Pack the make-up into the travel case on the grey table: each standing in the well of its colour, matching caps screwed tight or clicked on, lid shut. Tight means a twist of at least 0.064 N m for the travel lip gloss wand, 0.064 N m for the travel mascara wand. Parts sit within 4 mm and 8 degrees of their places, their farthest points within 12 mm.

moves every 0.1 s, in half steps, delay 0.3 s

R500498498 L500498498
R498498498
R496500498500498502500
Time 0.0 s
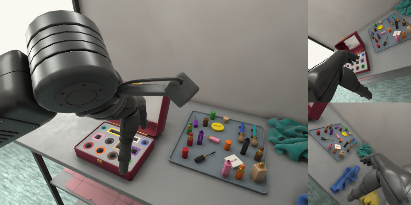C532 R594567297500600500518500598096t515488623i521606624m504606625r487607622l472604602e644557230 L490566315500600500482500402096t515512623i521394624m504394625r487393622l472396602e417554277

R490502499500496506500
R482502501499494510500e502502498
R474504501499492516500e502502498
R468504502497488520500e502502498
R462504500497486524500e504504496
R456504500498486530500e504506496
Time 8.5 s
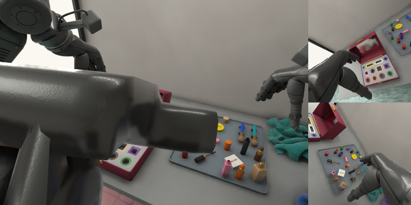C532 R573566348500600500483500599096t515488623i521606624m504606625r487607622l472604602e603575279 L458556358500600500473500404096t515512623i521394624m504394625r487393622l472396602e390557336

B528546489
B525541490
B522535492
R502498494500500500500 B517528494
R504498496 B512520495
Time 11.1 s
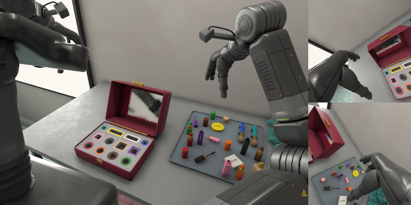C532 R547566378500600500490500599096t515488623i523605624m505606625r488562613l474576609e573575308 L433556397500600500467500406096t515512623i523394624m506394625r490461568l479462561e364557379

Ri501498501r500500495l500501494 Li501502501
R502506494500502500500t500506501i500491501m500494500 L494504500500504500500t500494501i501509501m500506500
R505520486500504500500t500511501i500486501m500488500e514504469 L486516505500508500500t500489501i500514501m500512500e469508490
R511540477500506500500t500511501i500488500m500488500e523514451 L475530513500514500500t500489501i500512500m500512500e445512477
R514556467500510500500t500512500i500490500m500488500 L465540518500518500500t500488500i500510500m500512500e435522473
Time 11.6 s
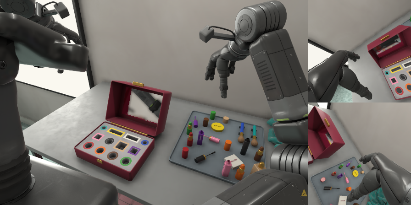C532 R547566378500600500490500599096t515488623i523605624m506606625r490540569l478538562e573575308 L433556397500600500467500406096t515512623i523395624m506394625r490460567l479461560e364557379

R520574461500512500500t500513500i500489500m500488500 L455554524500524500500t500487500i500511500m500512500e433544475
R524584457500514500500t500512500i500489500m500488500 L449564529500530500500t500488500i500511500m500512500
R526596453500516500500t500513500i500489500m500488500 L448570531500532500500t500487500i500511500m500512500
R527596451500516500500t500511500i500488500m500488500 L448564531502530498500t500489500i500511500m500512500
R527594451500516500500t500510500i500495500m500489500 L453558524502528498500t500490500i500505500m500510500
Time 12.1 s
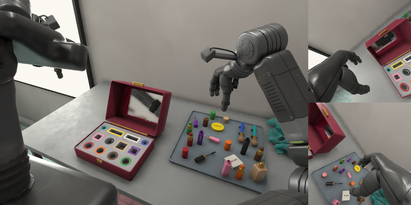C532 R550578372500600500497500600067t515505624i523586626m506589625r490540566l479539560e578580295 L426565401500600500454500411067t515495624i524414626m506412625r490460566l479461560e351562374

R526592453500516500500t500507500i500495500m500495500 L459550522502524500500t500498500i500505500m500505500
R522582459500514500500t500502500m500497500 L469538518500518500500t500498500m500503500
R520570465500512500500t500499500i500498500 L479526513500512500500t500501500i500502500
R515552473500508500500t500504499i500497499m500496499r500501499l500500499 L488514507t500495499i500503499m500503499r500500498l500500499
R511536479500506500500t500502500i500499500m500499500 L494504500500502500500t500498500i500500499m501500500r500500499
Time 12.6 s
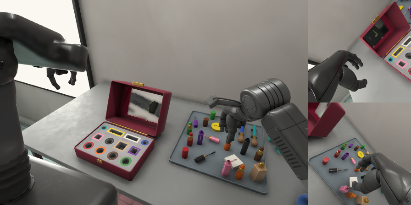C532 R557603360500600500511500599036t515521624i523572626m506571625r490540566l479539560e582588270 L414581408500600500433501426037t515480624i524427626m506428625r490460566l479461560e337576365

R505520488t500503500i500498500m500499500 L498500498t500497500i500501500m500501500
R502508494t500500501i500501500m500501500 Lt500494499i500502500m500503499r500500499l500500499
R500500498r500500501 Lt500499500i500499500m500501500r500500501l501500500
Lm500499500
Lt500503501l500500501
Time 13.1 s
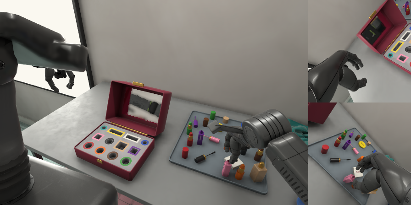C532 R561616354500600500518500598030t515524624i523569625m506569625r490541565l478539559e581587257 L411585410500600500428501430032t515477624i524430625m506430625r490460565l478461559e334578363

hold
hold
Rt500500499
hold
hold
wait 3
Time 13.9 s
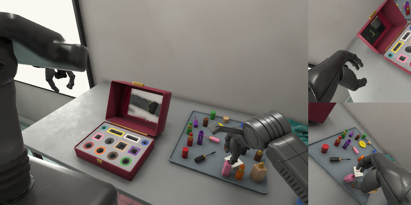C532 R561616354500600500518500598031t515524624i523570625m506570625r490541566l478539559e581587257 L411585410500600500428500430032t515477625i524429625m506430625r490460566l478461560e334578363

hold
L498496498
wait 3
R498510498500502500500
R498524498500504500500
R500534498
R500536498
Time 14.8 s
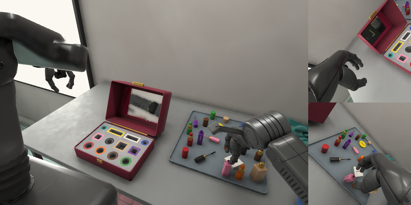C532 R561616354500600500518500598031t515524624i523570625m506570625r490541566l478539559e581587257 L411585410500600500428501430032t515477625i524429625m506430625r490460566l478461560e334578363

R500530498
R498522498
R498510498
hold
R500498498
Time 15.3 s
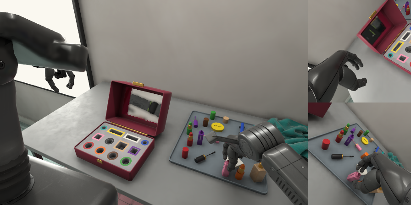C532 R561625354500600500520500598031t515524624i523570625m506570625r490541566l478539559e580587255 L411585410500600500428500430032t515477625i524429625m506430625r490460566l478461560e334578363

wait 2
R500500500t500504500i500496500m500496500
hold
Ri500496500m500496500
Rt500503500i500496500m500496500
Rt500503500i500496500m500496500
Rt500503500i500496500m500496500
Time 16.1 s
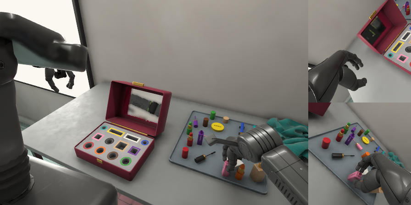C532 R561626354500600500520500598025t515527624i523567625m506567625r490541566l478539559e580587255 L411585410500600500428500430032t515477625i524429625m506430625r490460566l478461560e334578363

Rt500503500i500495500m500496500
Rt499500500i500499500m501500500
R500500498t500504499i500499499m500499499r500500499
Rt501509497i499497498m500497498r500500497l501501498
Rt501512497i499496499m499495498
